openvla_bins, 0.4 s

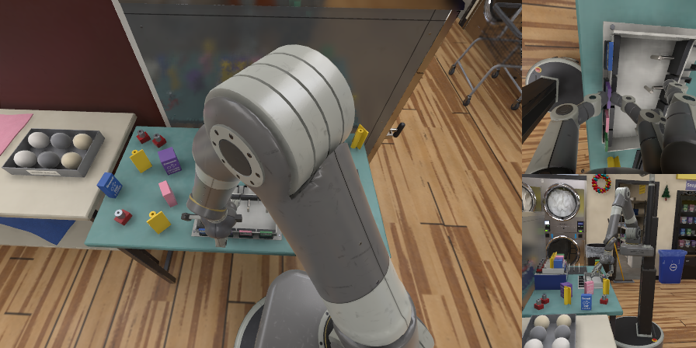R -118 181 825, 0 45 89, 6 -89 45, 0, tips 0 -13 176, 30 99 175, 0 11 178, -30 94 176. Base. Head 15 56. Camera 1704, 0 -56 -83

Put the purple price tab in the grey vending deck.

128 130 131 128 128 128 1 128 120 131 128 128 128 128 141 134 128 128 128 128 128 128 128 128
